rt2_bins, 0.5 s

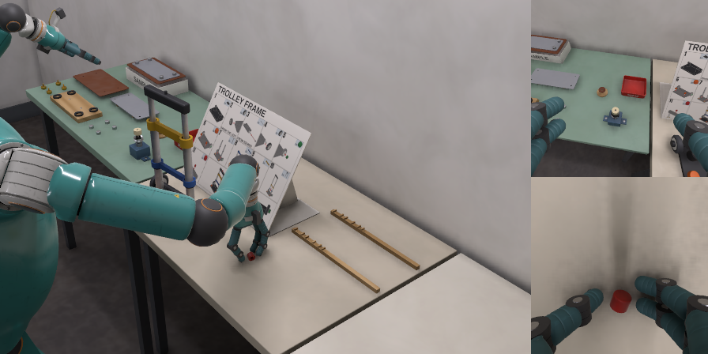R 502 -330 779, -3 -7 -100, 99 -15 -2, 30, tips 0 -24 146, 12 23 147, -12 23 147. L 539 298 1143, 77 -9 -63, -11 -99 0, 105, tips 0 62 146, 12 -60 146, -12 -60 146. Base. Camera -522 -1228 1823, 66 54 -52, 63 -77 -1

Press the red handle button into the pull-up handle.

0 128 128 127 128 128 128 215 128 132 128 128 125 128 128 124 128 128 128 128 128 128 128 43 128 128 128 128 128 128 128 128 128 128 128 128
